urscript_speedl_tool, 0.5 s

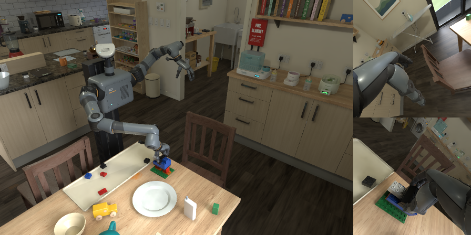R -91 991 1145, 0 100 0, 54 0 84, 57, tips 17 11 124, 27 85 125, 6 84 125, -14 43 56. L 59 674 1667, 1 100 0, -91 1 42, 96, tips 17 13 122, 29 -106 123, 6 -107 125, -18 -107 121. Base. Camera 1106, 0 52 85, 100 0 0

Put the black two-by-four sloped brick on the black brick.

speedl(in_tool([-0.008, 0.000, 0.036, 0.00, 0.00, 0.00]), a=5) # right
rq_move(142) # right
set_thumb([-0.001, -0.003, 0.000]) # right
set_index([0.000, 0.000, 0.000]) # right
set_middle([0.000, 0.003, 0.000]) # right
set_ring([0.000, 0.000, 0.000]) # right
speedl(in_tool([-0.004, 0.011, -0.002, 0.01, 0.00, 0.00]), a=5) # left
rq_move(0) # left
set_thumb([0.000, 0.000, 0.000]) # left
set_index([0.000, 0.000, 0.000]) # left
set_middle([0.000, 0.000, 0.000]) # left
set_ring([0.000, 0.000, 0.000]) # left
set_base([0.000, 0.000, 0.000])
